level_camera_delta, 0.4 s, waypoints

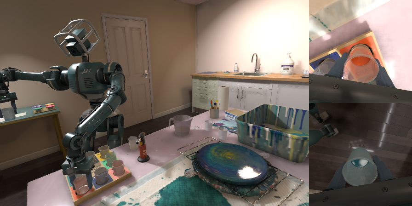R -868 251 880, 0 100 0, -48 0 -88, 55. L -338 496 561, 0 100 -1, -100 0 1, 55. Base. Camera 539, -2 26 96, 100 7 0

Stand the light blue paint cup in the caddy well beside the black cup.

R500500500500500500493 L500504500500500500493
